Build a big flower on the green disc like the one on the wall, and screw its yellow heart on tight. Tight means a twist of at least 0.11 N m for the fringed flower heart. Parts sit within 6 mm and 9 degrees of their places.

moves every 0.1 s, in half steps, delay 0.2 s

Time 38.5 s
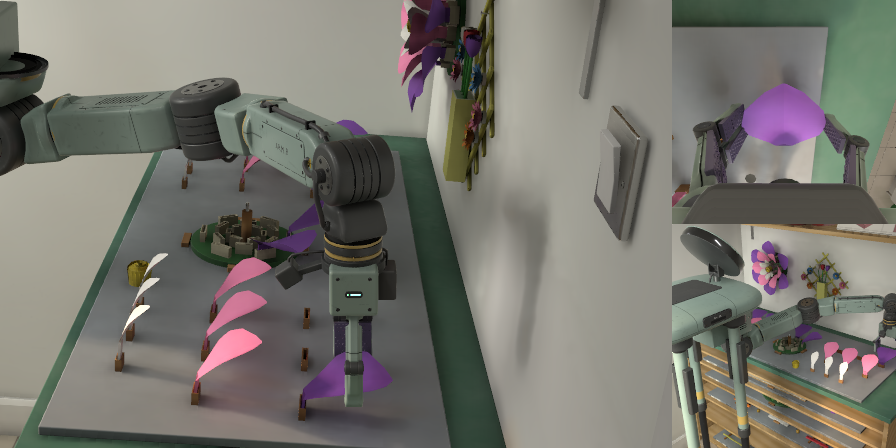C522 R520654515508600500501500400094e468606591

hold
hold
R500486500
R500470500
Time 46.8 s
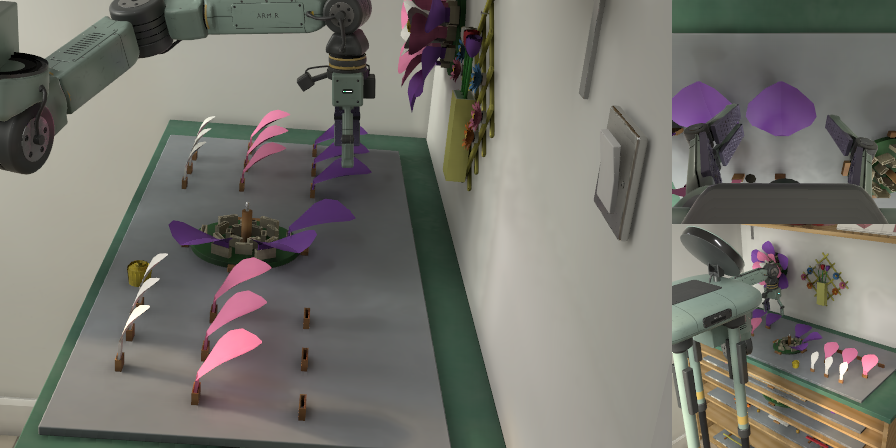C522 R517649689508600500501500400103e424603705

R498512504
hold
R500498500
hold
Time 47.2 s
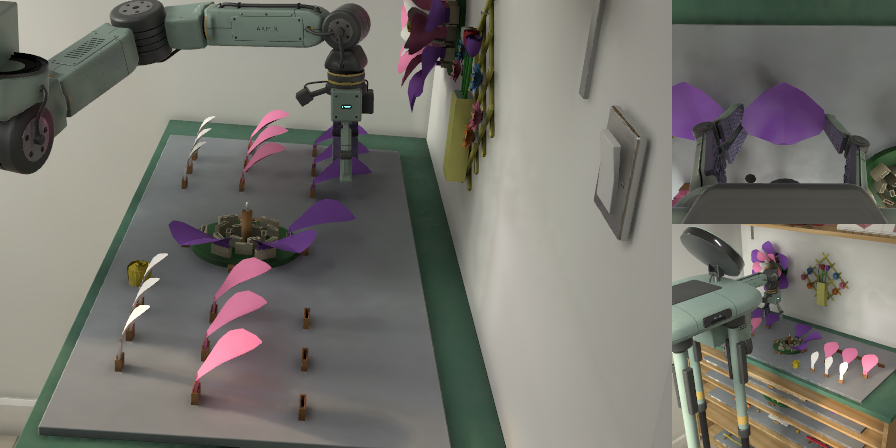C522 R517655690507600500502500400094e424606706

R500496500e498490498
R500496500
R500496500
hold
hold
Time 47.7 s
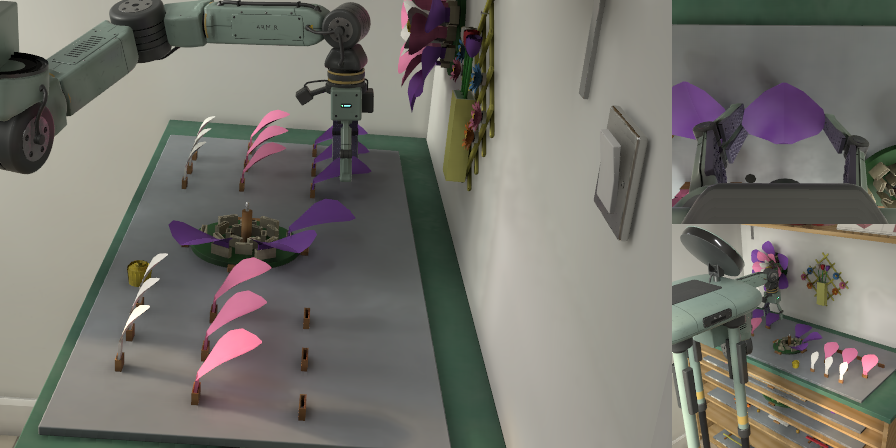C522 R517654690507600500502500400094e424605706

R500486500
R500468500
R500440500
R498422498500504500500
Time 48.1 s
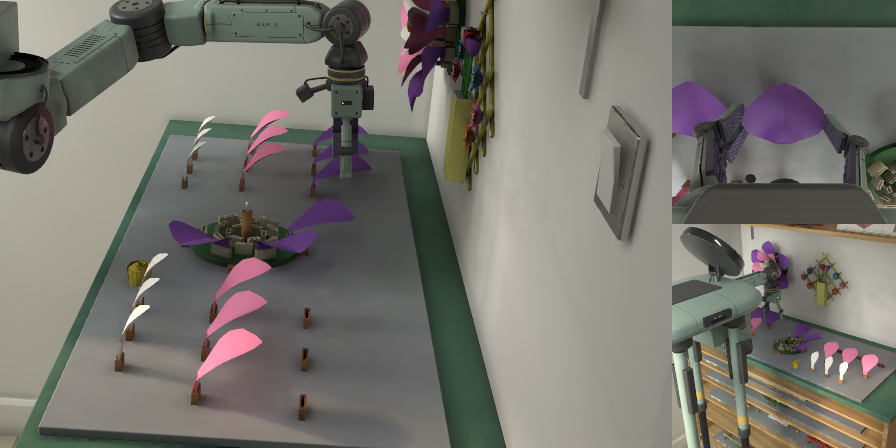C522 R517651690507600500502500400094e424604705

R490416490500516500500e498460486
R476422476500534500500e488462490
R455444457500562500500e472484505
R433472439500590498500e462506519
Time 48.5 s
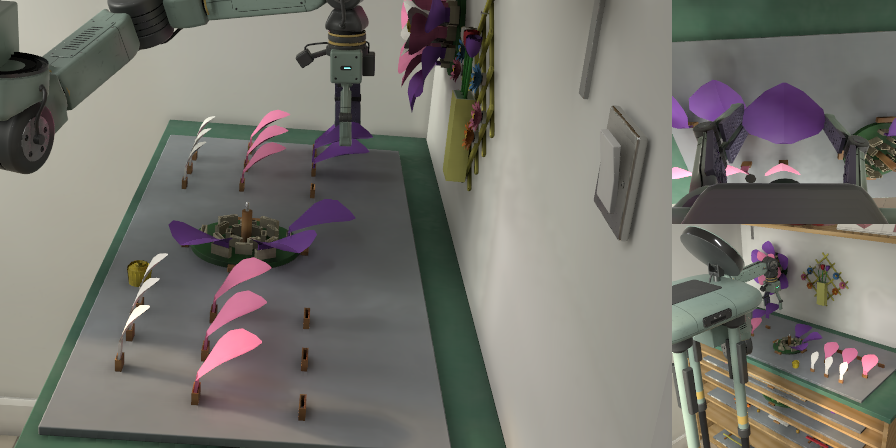C522 R515636688508600500493500400094e425598703

R421490428498606498500e459522525
R418498424498612500500e468532523
R418502424498612502500e472516515
R418506424496612502500e472508511
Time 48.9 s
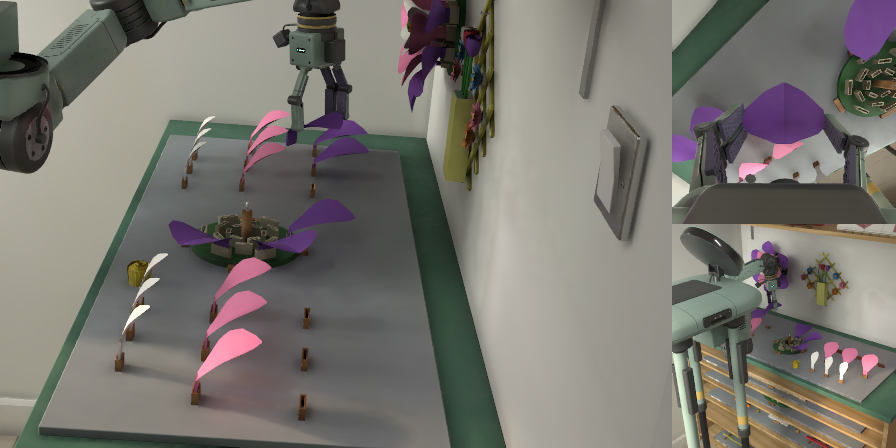C522 R501630675507600495433501426094e417598706

R416510422496614502500e472498507
R416518420496616502500e480502508
R416528422496616502500e490504504
R414536420496618504500e496506504
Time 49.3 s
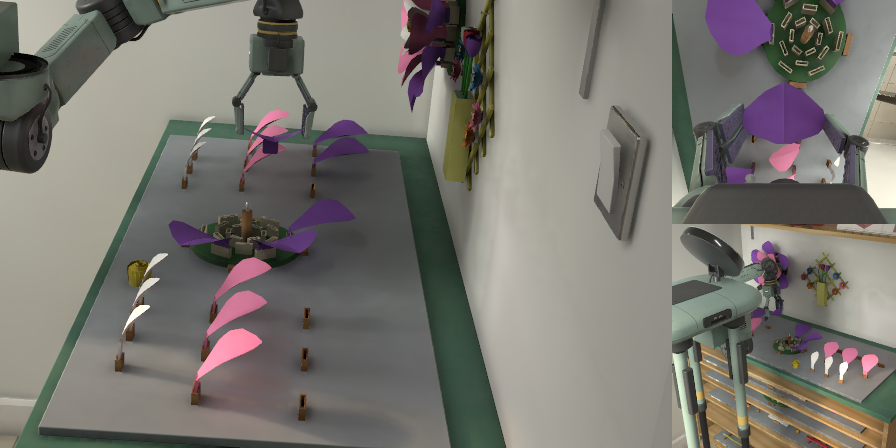C522 R483631659501600490400500499094e411600709

R416540422496616504500e508512502
R416542422496616504500e518510498
R419538426498608504500e528508495
R425532432498600504500e542512491
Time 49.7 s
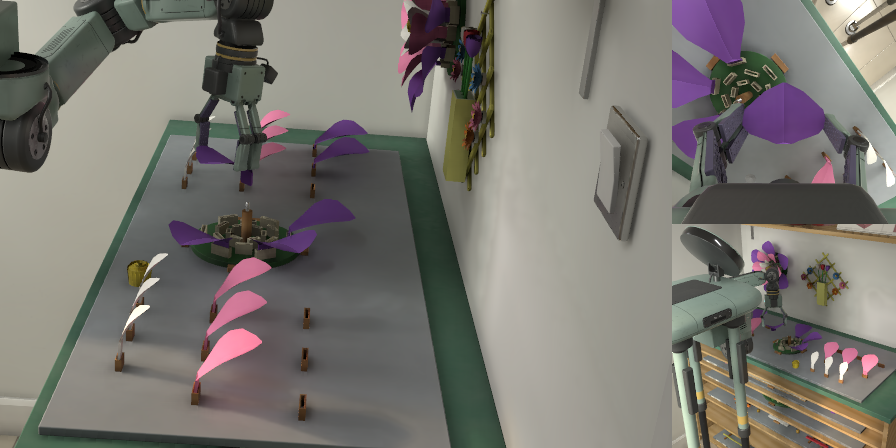C522 R466638643491599492433500575094e410601710

R441524447498578504500e534502491
R465514467498550502500e514486490
R482506484498524502500e504488494
R494502494e500496498
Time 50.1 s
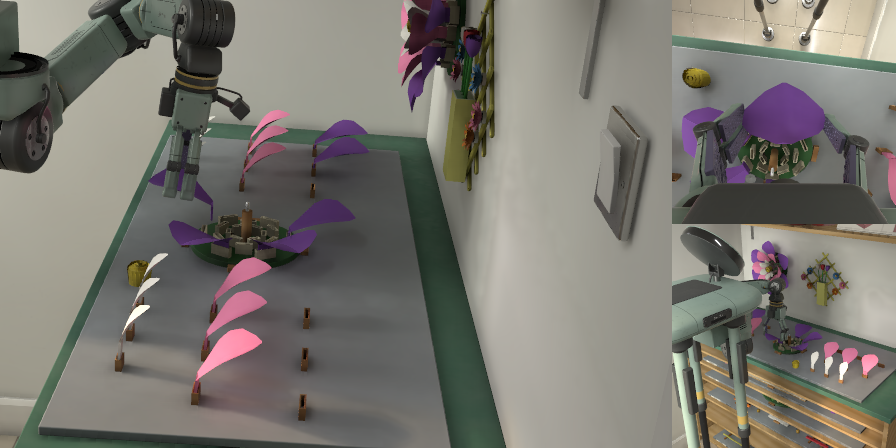C522 R451645630486599500495499600094e417601708

hold
hold
R498504500500500498500
R498510498500500494500
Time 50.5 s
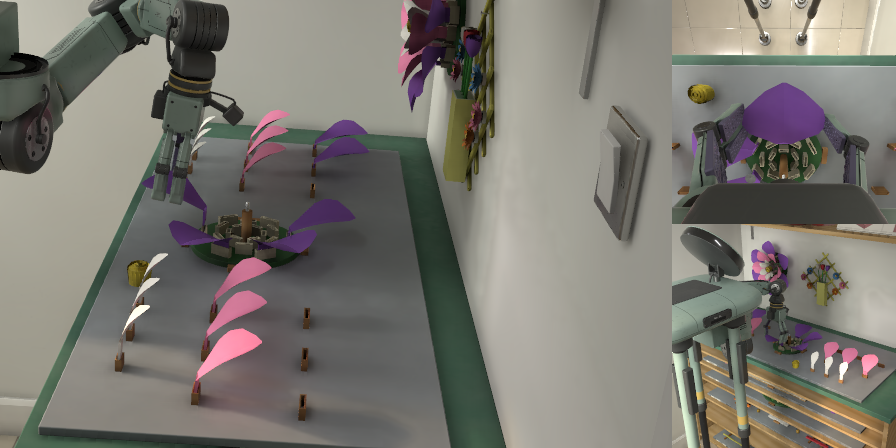C522 R450645629486599500499500600094e417600707

R498514498
R500514500
R500518500
R500522500
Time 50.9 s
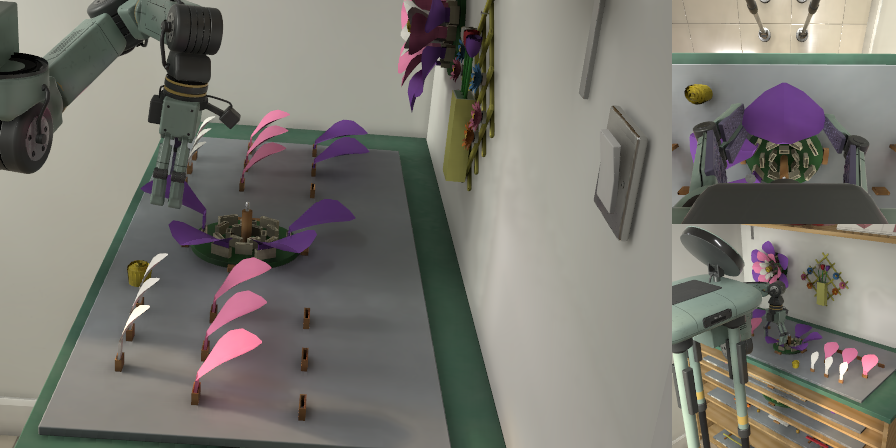C522 R450647629488599500499500600094e416602708

R500520500
R500514500e498498500
Re496494500
hold
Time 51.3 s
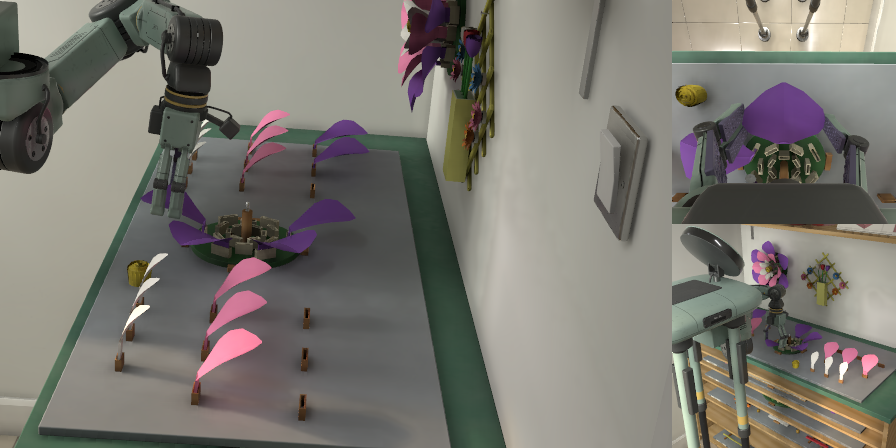C522 R450651629488599500499500600094e416603708

hold
R500500500500500500509
hold
hold
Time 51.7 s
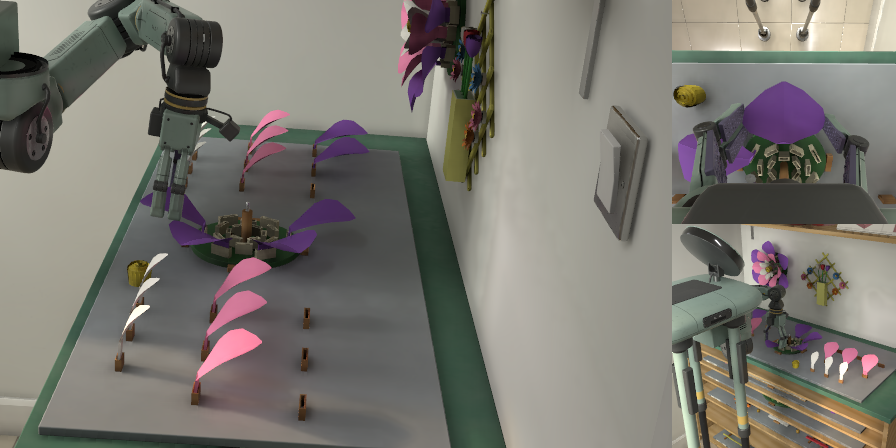C522 R450651629488599500499500600094e416603708

hold
hold
R500490500
R500478500
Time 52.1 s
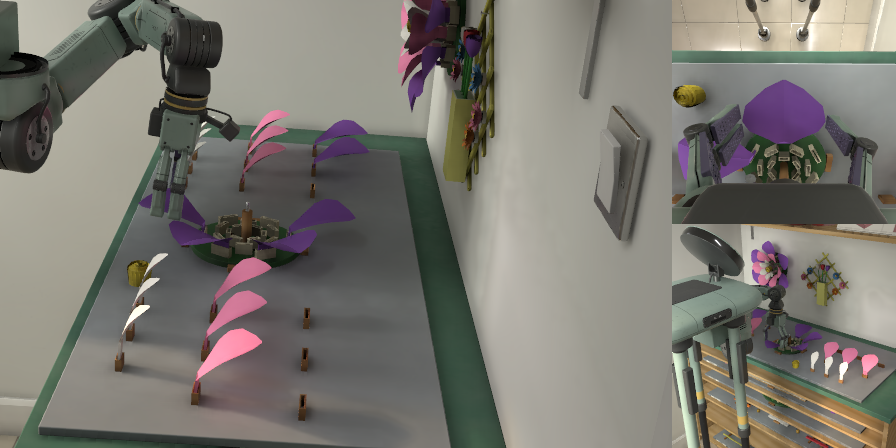C522 R450651629488599500499500600103e416603708

R508458510500490500500
R518440522502476500500e476472500
R535446545502452500500e456468503
R553466569500428500500e442472505
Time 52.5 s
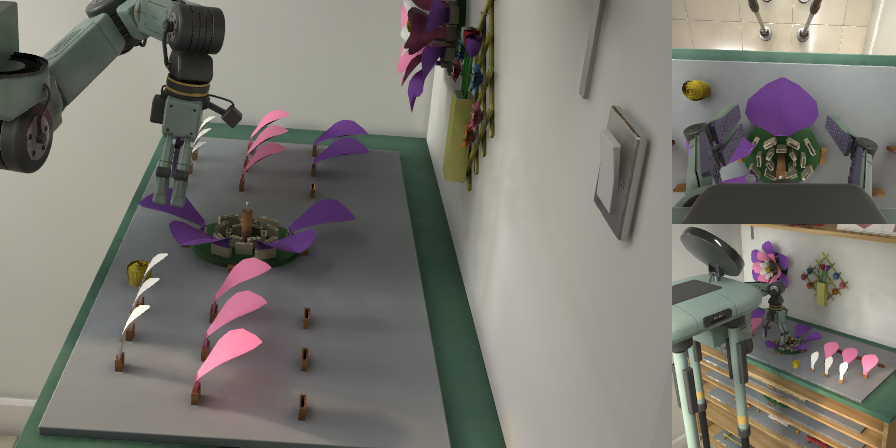C522 R452643631489599499490500600103e414599708

R566484587500412500500e438476505
R574494596502402498500e444476501
R576500600502398498500e458476495
R574502598502400498500e482502504
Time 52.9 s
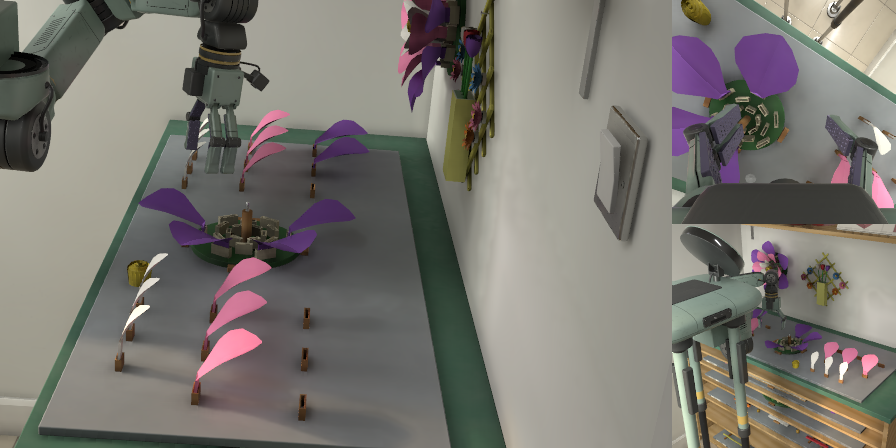C522 R465638648491599493435499576103e402594709

R576502600502398498500
R574504596502400498500
R576506600504398498500e514510502
R576510598504400500500e524510500
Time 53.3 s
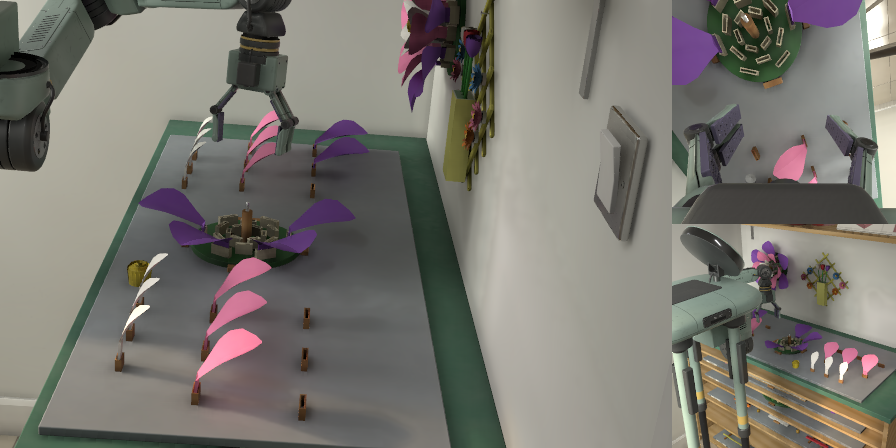C522 R480638669498599489401499512103e399593709

R576516598502400500500e532514501
R576520596504400498500e536518501
R576526598504398498500e542510495
R576528598504398500500e548500487
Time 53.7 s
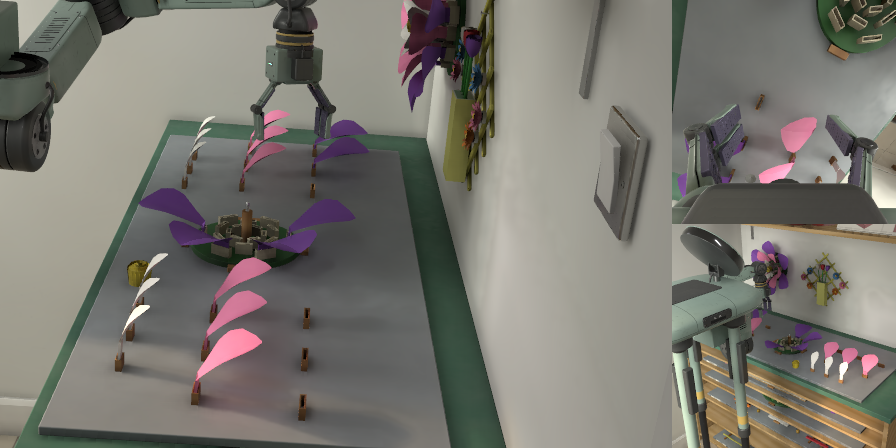C522 R496641690504600492419499442103e406597709

R574524596502402500500e554498483
R570520589502408498500
R557514569504426498500
R539510547504450500500
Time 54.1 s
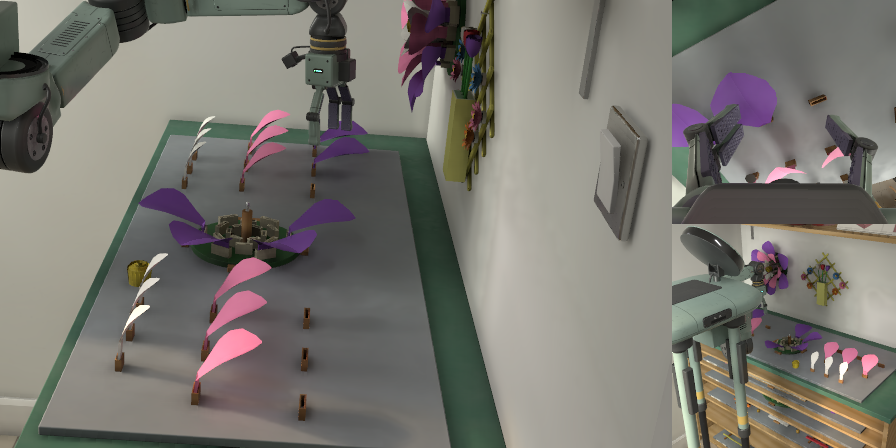C522 R509646708507600496469498405103e414597707

R520506522502474498500
R508504508502490498500
hold
hold
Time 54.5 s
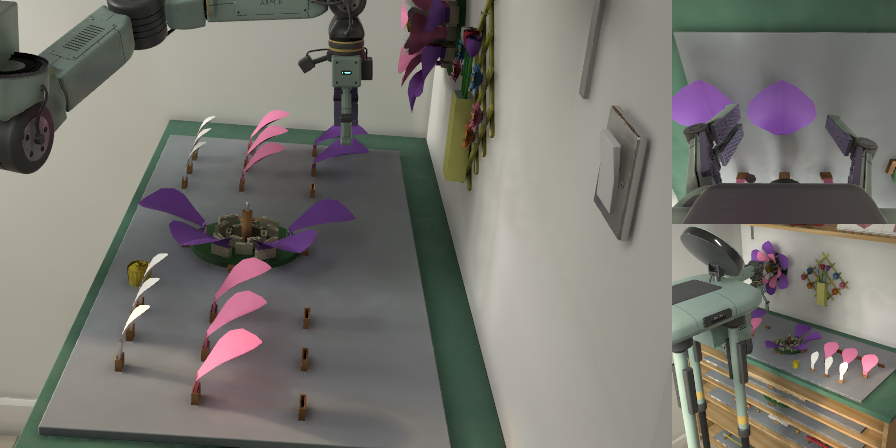C522 R516647717508600500502500400103e423599704

hold
hold
R500518498
R500538500500502500496
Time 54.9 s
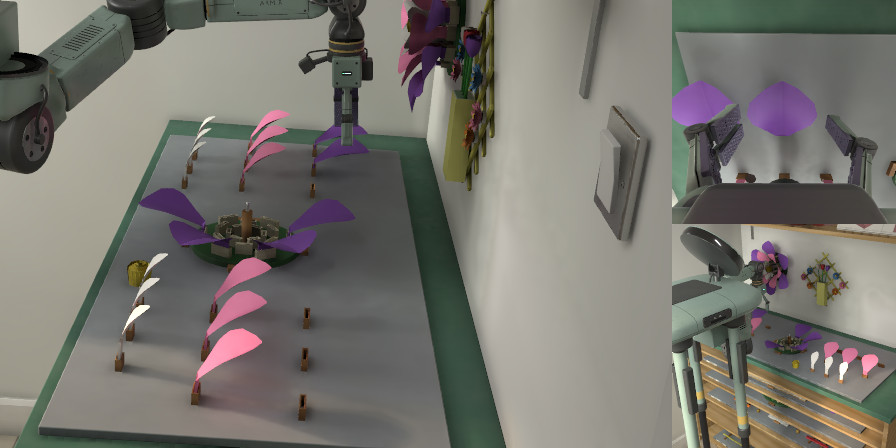C522 R516647717508600500502500400103e423599704

R500540502e498512506
R500528506500500500491
hold
hold
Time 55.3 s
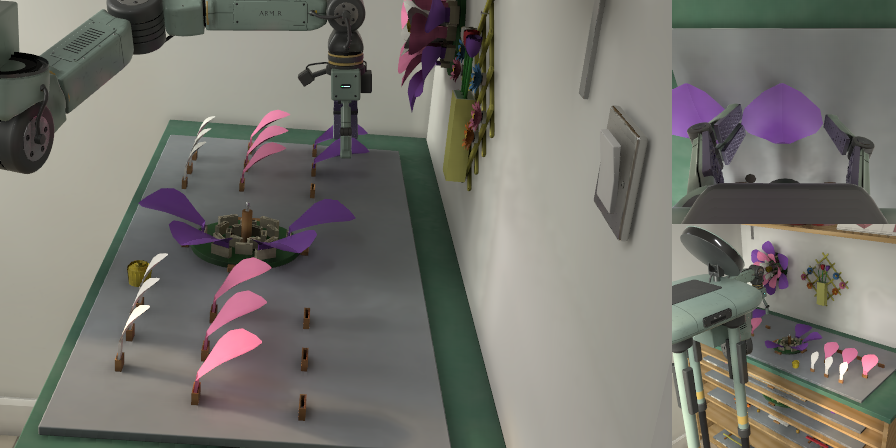C522 R516654717508600500501500400096e422601705

R500498500
hold
R500496500
R500496500
R500496500
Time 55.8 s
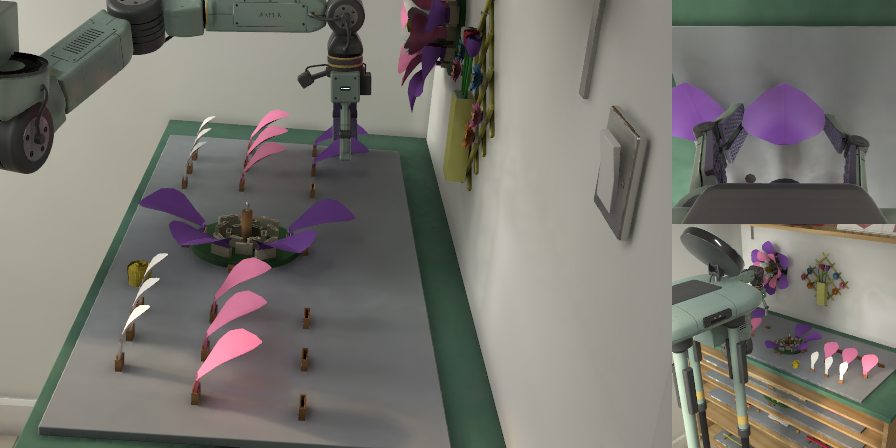C522 R516654717508600500501500400094e422601705

hold
hold
hold
R500486500
R500468500
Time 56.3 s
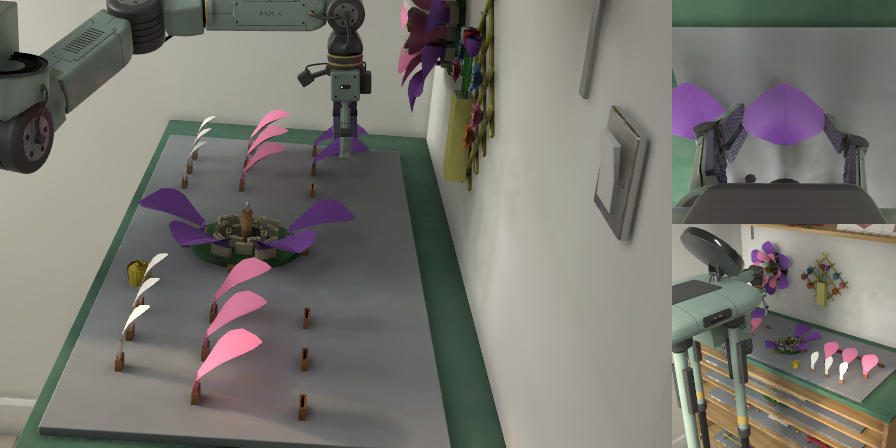C522 R516654717508600500501500400094e422601705

R500442500
R498422498500498500500e508464482
R490414486500488500500
R479420472500474500500e484468492
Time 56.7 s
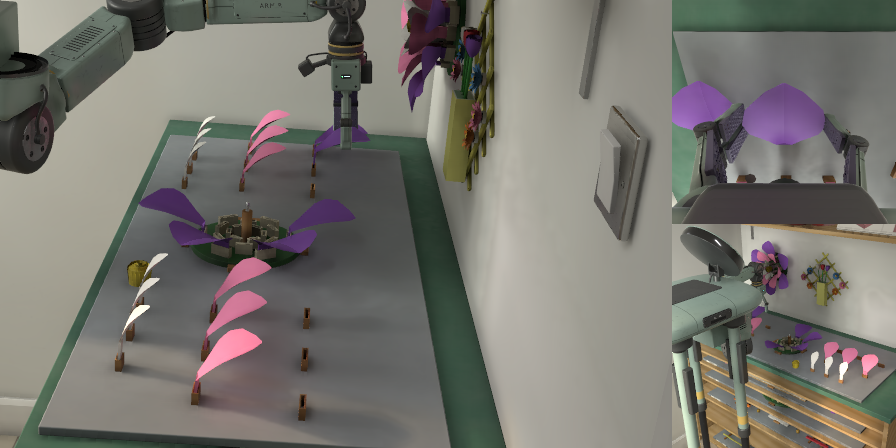C522 R516645717508600500501500400094e423596703

R457448449500452500500e458484509
R439472429500432498500e440490519
R430488415500418498500e434500523
R428498413500414498500e444498517
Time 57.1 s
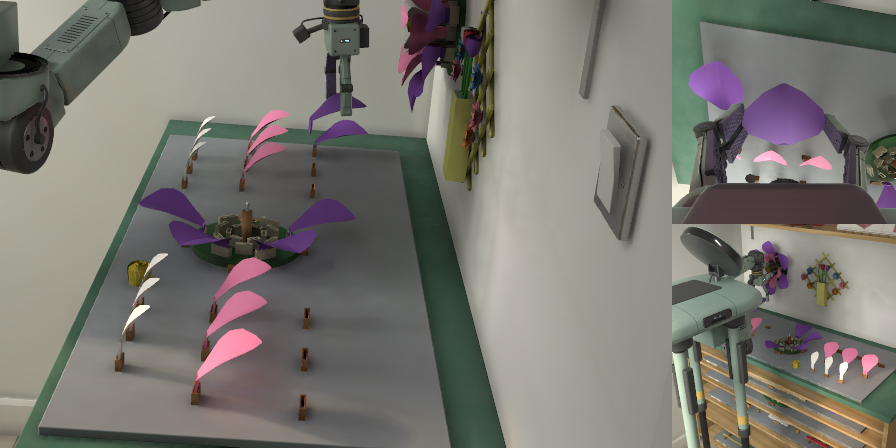C522 R510631709508600503527500404094e415591704

R426508410500414500500e454502513
R422514408500412500500e464508511
R426522410500412500500e474508509
R426532408500412500500e484514510
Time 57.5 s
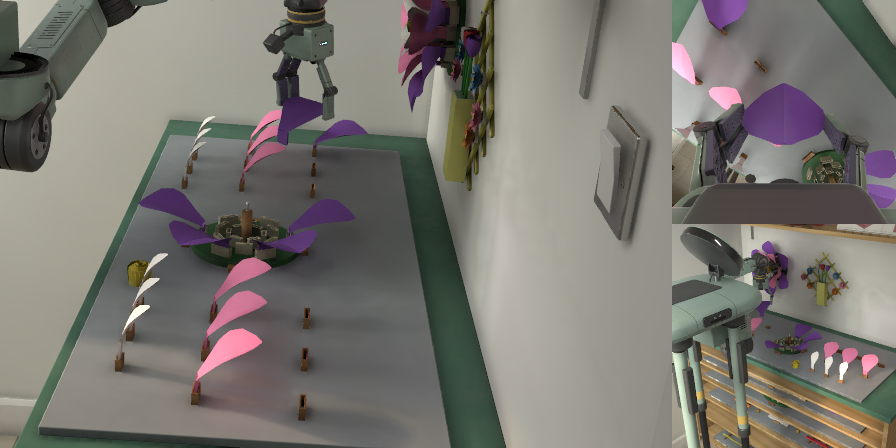C522 R494631690507599509579500438094e404592707

R424542408500412500500e486504504
R424546408500414500500e492504502
R426544408500414502500e500498500
R432538417498422502500e508498498
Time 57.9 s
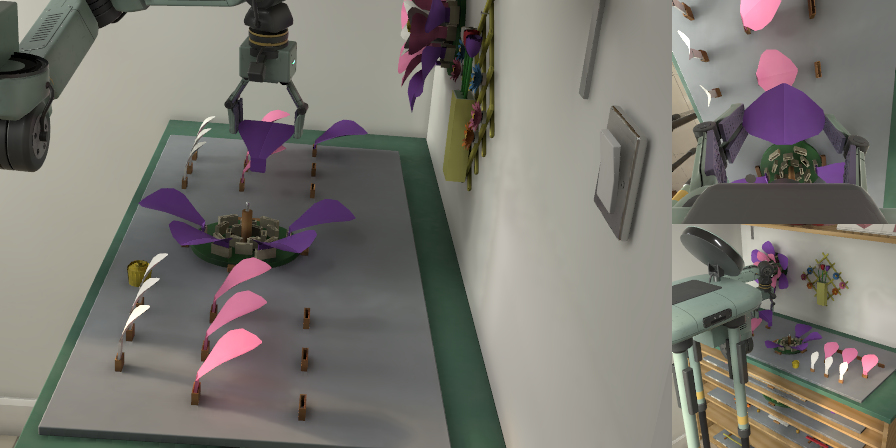C522 R478638671501599514600499498094e401592708

R447528437498440502500e508496496
R465518459498460502500e510510502
R484510478498480502500e510510502
R496504492e506506502
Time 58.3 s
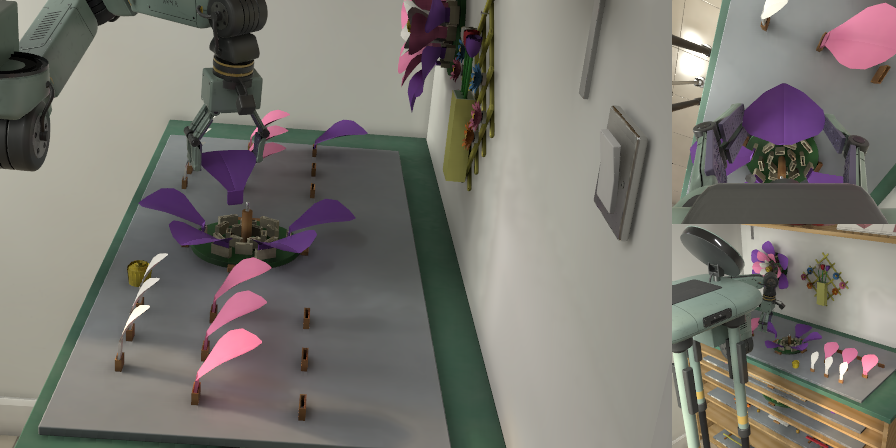C522 R466644656494599513589499546094e402592708

Re502502500
hold
hold
R498504500
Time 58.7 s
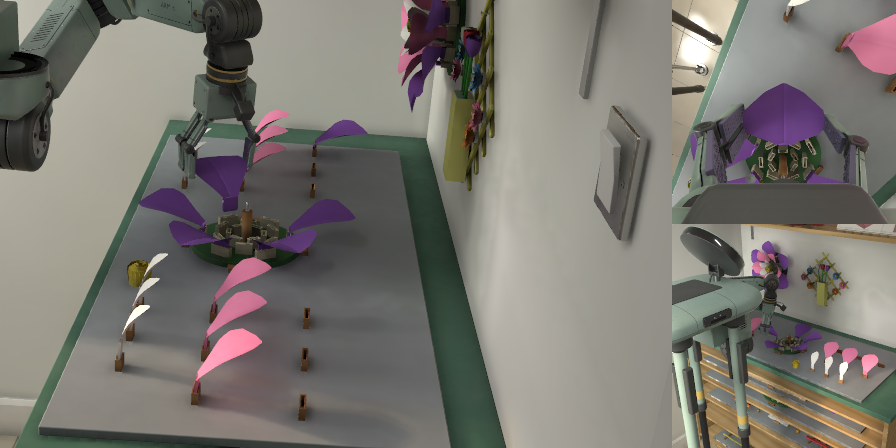C522 R464645655493599512586500551094e402593708

R496508500498498502500
R496512500
R498514500
R500518500
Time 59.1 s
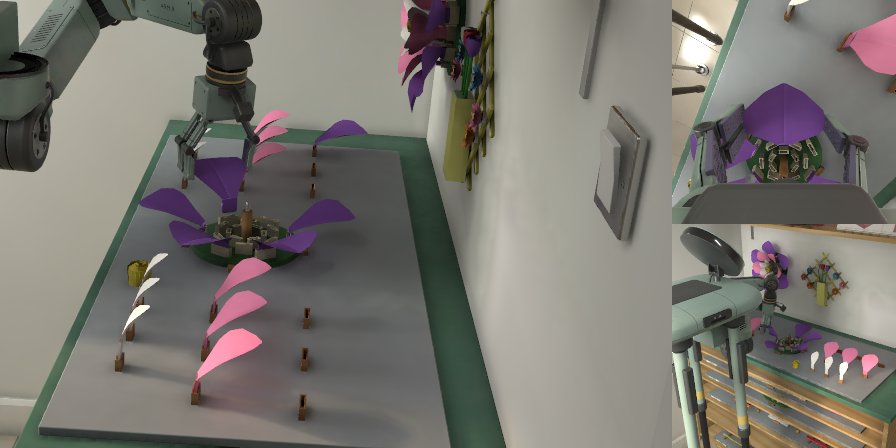C522 R464646655492599511586501552094e402594709

R500522500
R500520500
R500512500
R500506500
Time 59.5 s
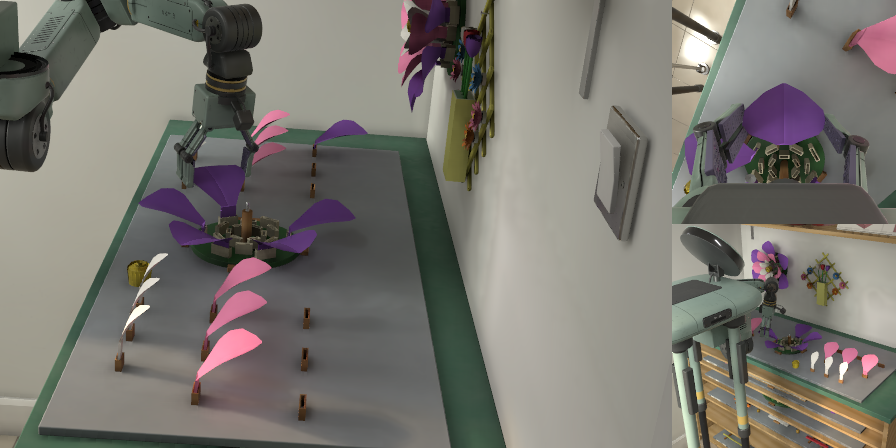C522 R464650655492599511586501552094e402595709

hold
hold
hold
R500500500500500500509
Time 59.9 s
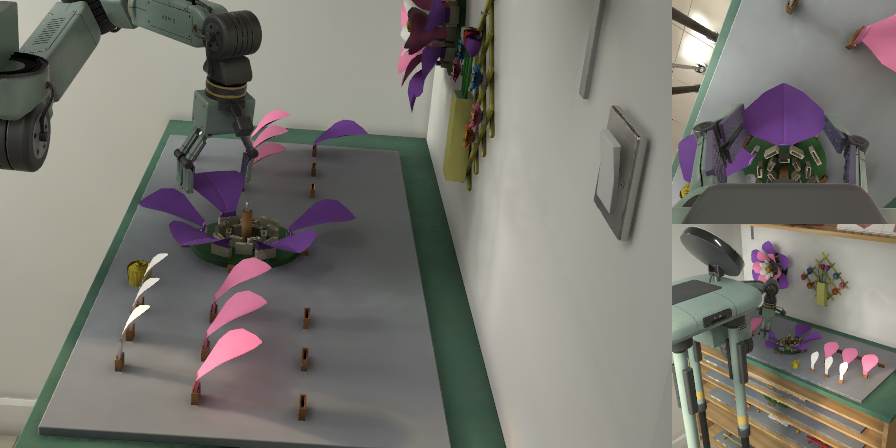C522 R464652655492599511586501552094e403596709

hold
hold
hold
hold
hold
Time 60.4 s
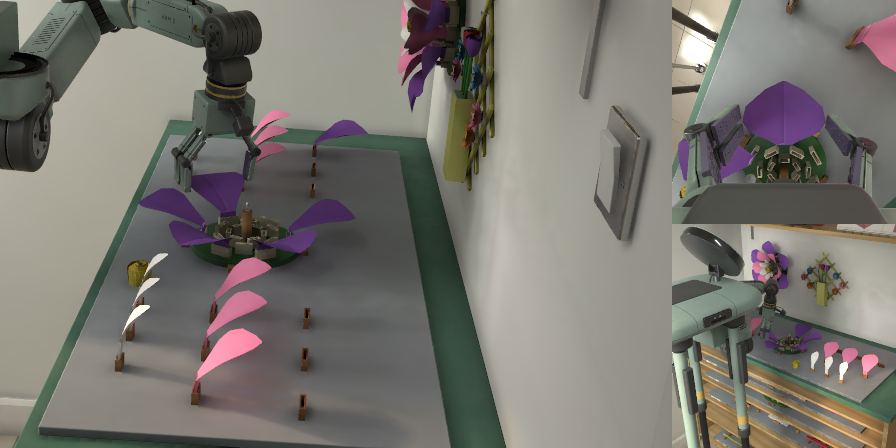C522 R464652655492599511586501552103e403596709

R500492500
R500478500
R506464508500506500500
R514452524500516500500
R529456551500532500500
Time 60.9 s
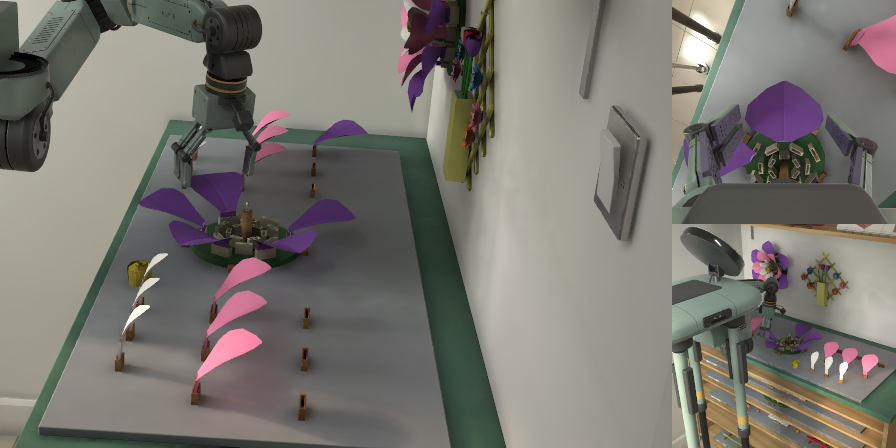C522 R464647655492599511587501550103e402595709

R546478577498552498500e486518510
R560494599498566498500e484518510
R564500611500572500500e492528512
R566502615500576500500e496520508
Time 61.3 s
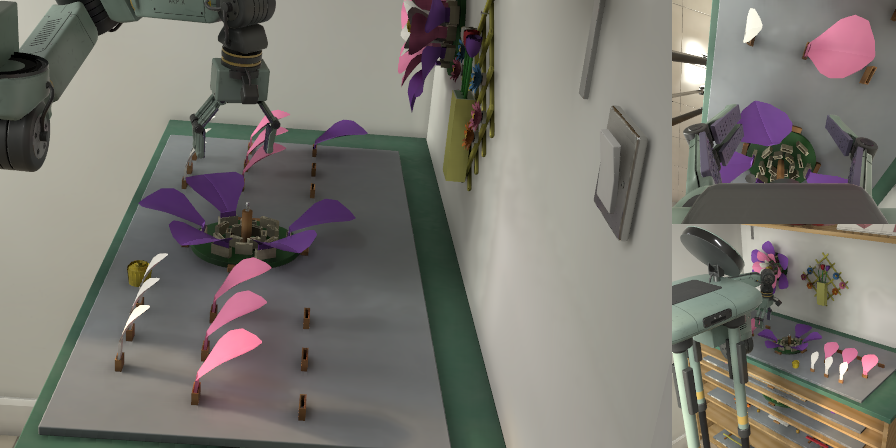C522 R471641667496599511597501524103e401597710

R568502615500578498500e500514504
R568500615500578498500e510518504
R568502613500576498500e522532506
R568508613500576498500e532534505
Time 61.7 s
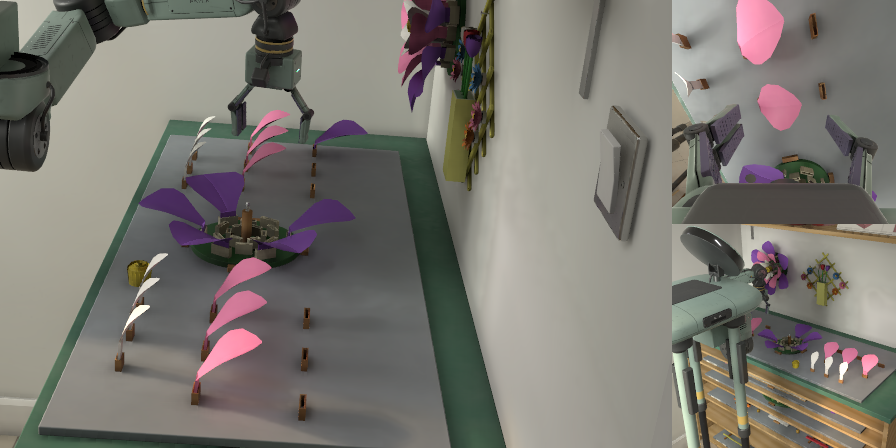C522 R485641691502599510595501470103e400601712

R568512615500576498500e544526499
R566516613502576500500
R566520613502576500500
R566520609502574500500
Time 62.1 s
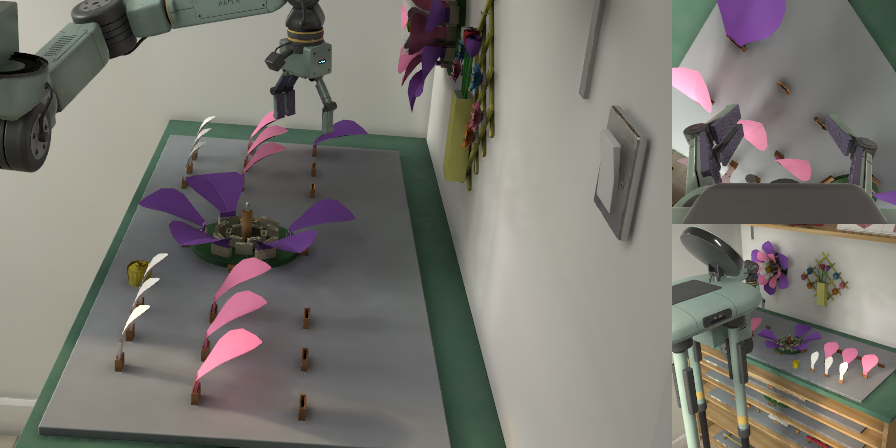C522 R499643715507600505565500424103e407607712

R560516601502566500500
R552512587502558498500
R541510565502544498500
R527506545504528500500
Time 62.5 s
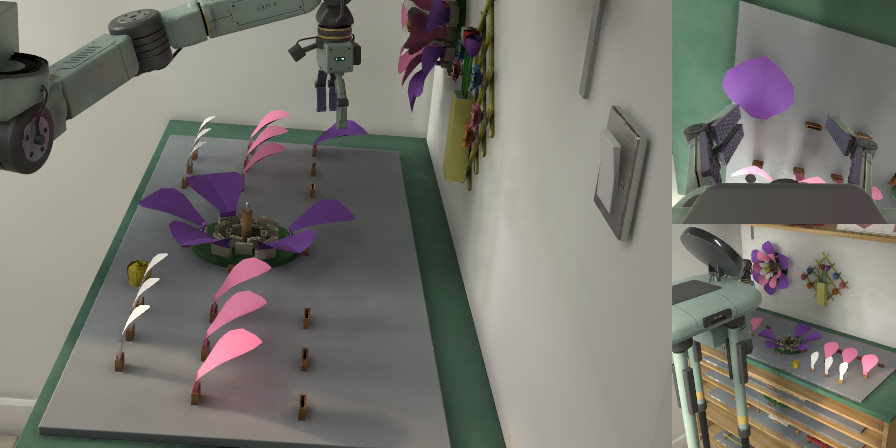C522 R512646737507600500519499402103e424611708

R514502520504514500500
hold
hold
R498520502504498498500
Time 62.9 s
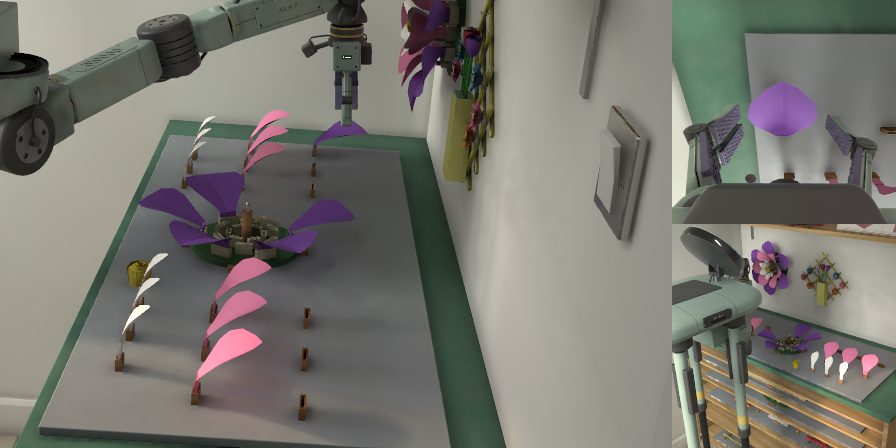C522 R516647745508600499501499400103e437610700

R498538502e472516521
R498540502
R500526500500498500491
hold
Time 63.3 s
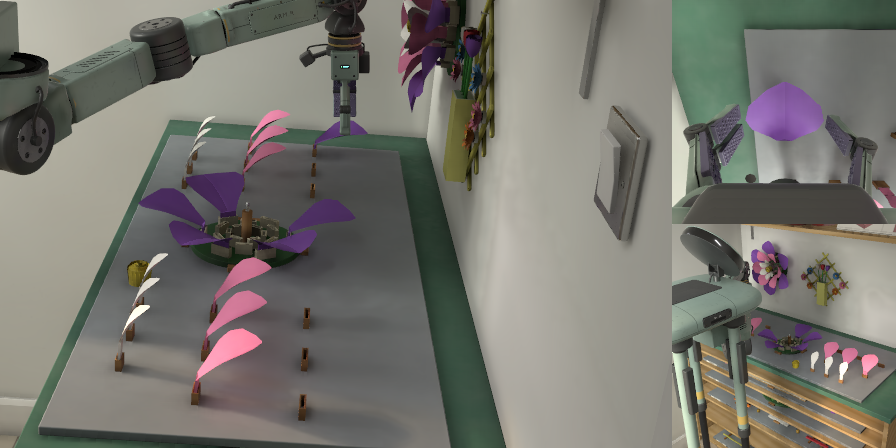C522 R516653745508600501501501400103e433613703

R500502500500500500500
R500496500
R500496500
R500496500
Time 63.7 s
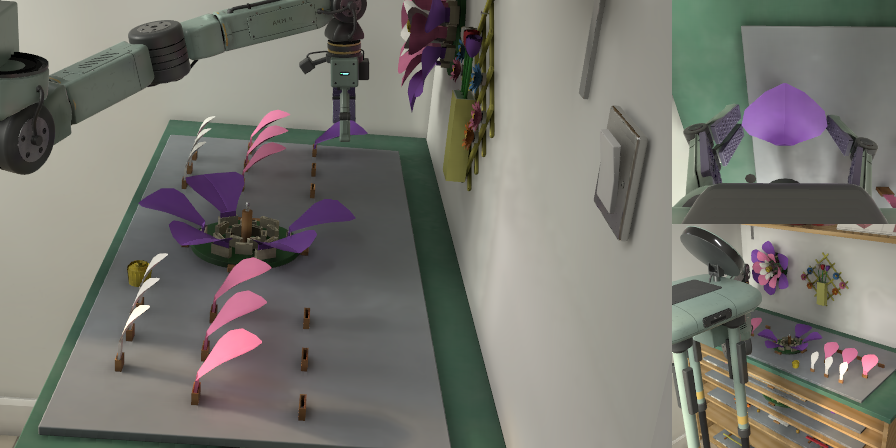C522 R516655745508600501502501400103e433614704

R500496500
hold
hold
hold
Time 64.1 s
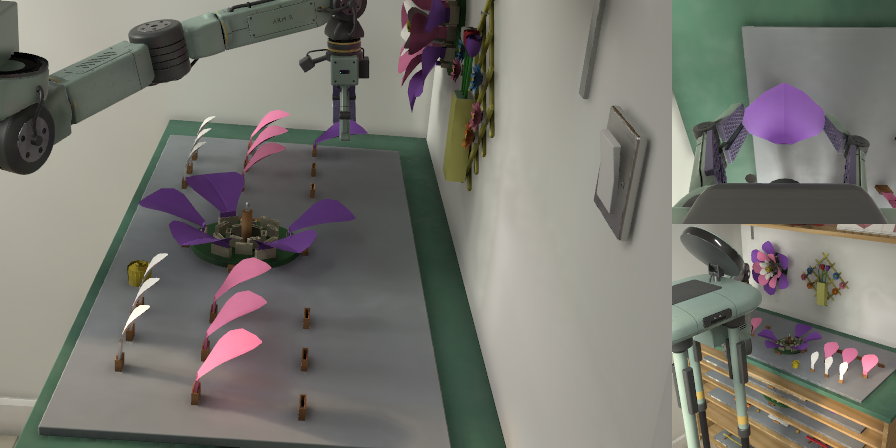C522 R516654745508600501502501400094e433613704

R500500500500500500505
hold
hold
hold
R500502500
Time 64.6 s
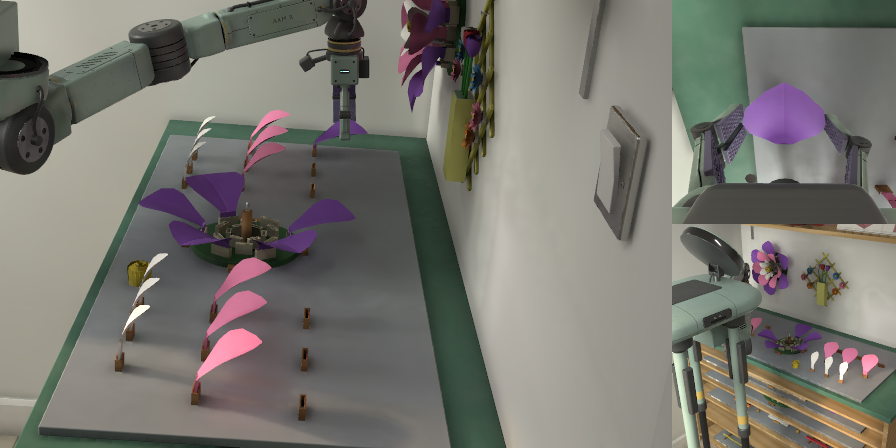C522 R516654745508600501502501400099e433613704

R500506500
R500508500500500500494
R500504500
R500498500
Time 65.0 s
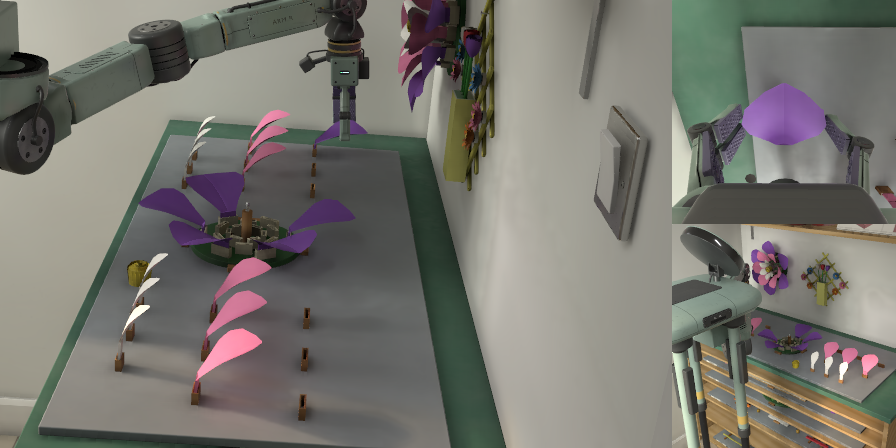C522 R516655745508600501502501400099e433614704

R500496500
R500496500
R500496500
R500496500
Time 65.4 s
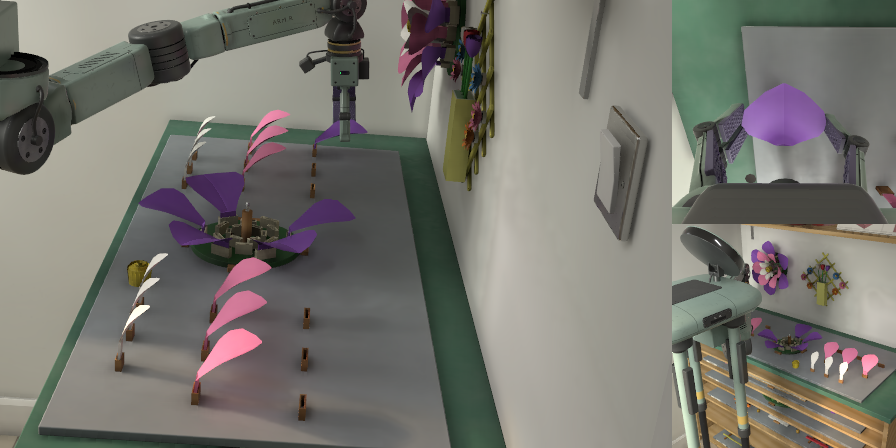C522 R516654745508600501502501400094e433614704

hold
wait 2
R500498500
R500496500
hold
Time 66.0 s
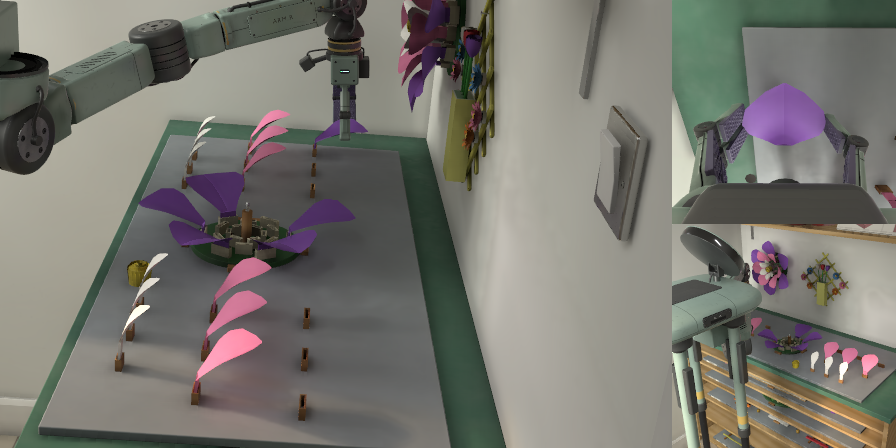C522 R516654745508600501502501400093e433613703

hold
hold
R500486500
R500470500
R500444500
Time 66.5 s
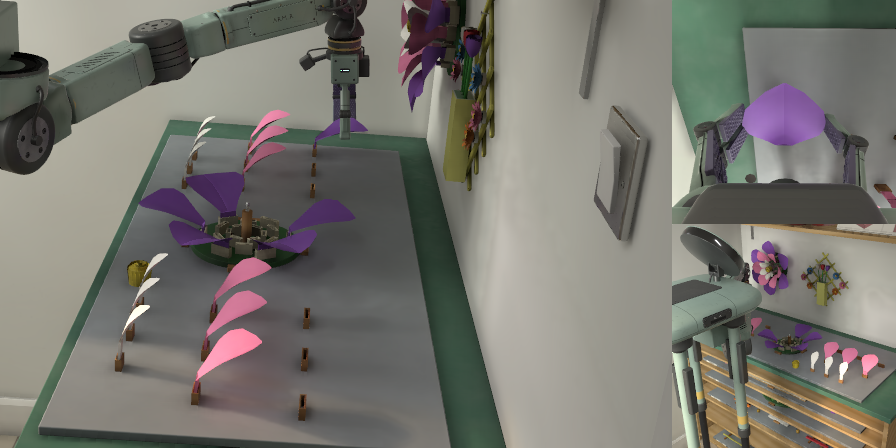C522 R516653745508600501502501400093e433613703

R500422496
R496406484500496500500
R493408468500490500500
R485426442500480500500e460460509
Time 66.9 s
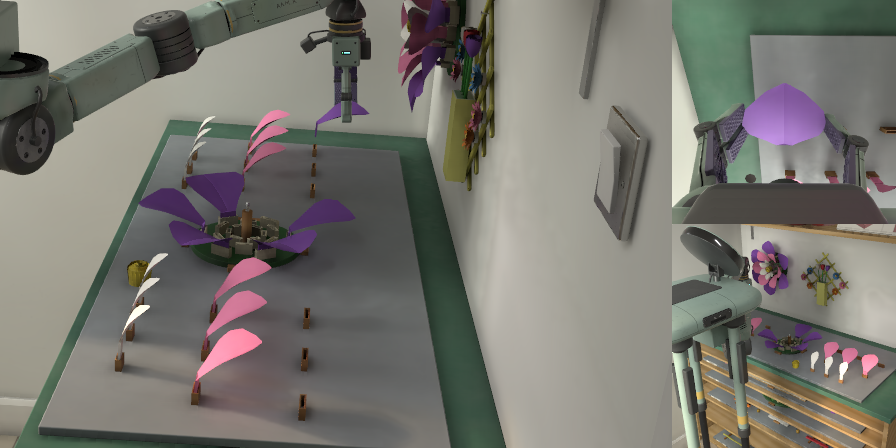C522 R516640744508600501502501400093e437605698

R480446418500472498500
R472470395500464498500
R470488377498460498500e431498533
R469506365498456498500e439502527
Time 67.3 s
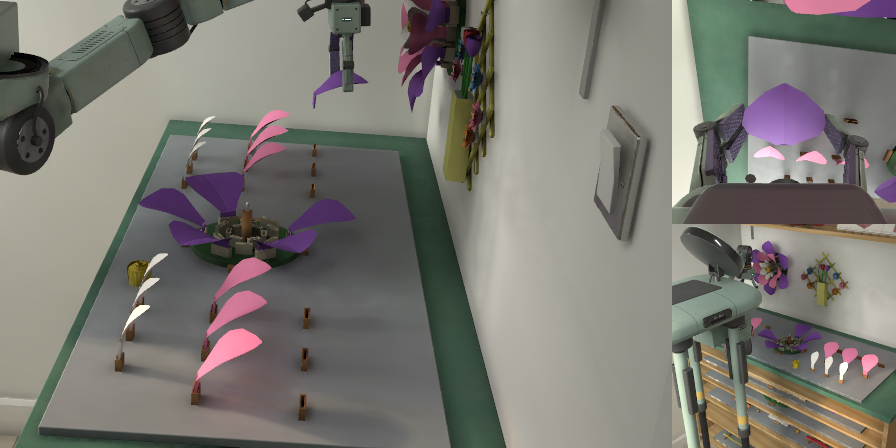C522 R513625731509599504518502402093e426599703

R467516357498452498500e454496517
R467530357498452498500e468500511
R465542355498452498500e480502508
R465554353498452498500e490502504
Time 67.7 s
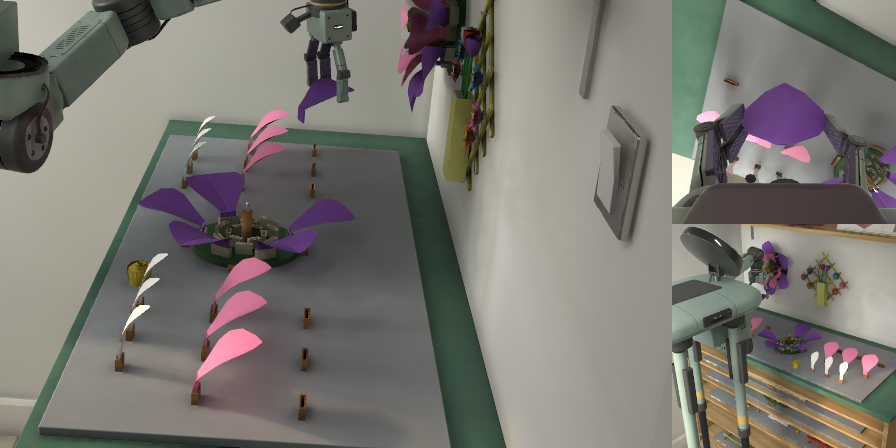C522 R506627702510599508549502413093e415598707

R465564353498452498500e508498496
R469564365498456498500e520494490
R472556381498462498500e528492487
R478542410498470500500e526494489
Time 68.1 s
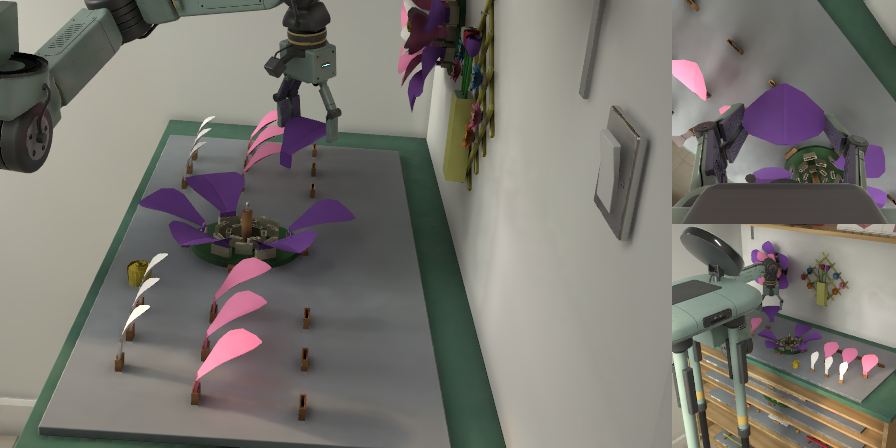C522 R499636676509599512574501432093e415598707

R485528440498480500500e522496490
R493516468498490500500e512498494
R498506488
R500502496
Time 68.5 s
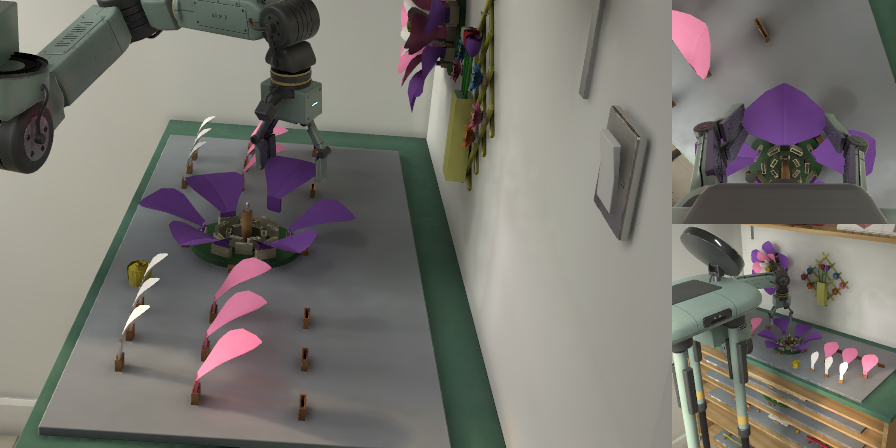C522 R494646656507599514587500451093e421596704

hold
R500500500
hold
R498500502498498502500
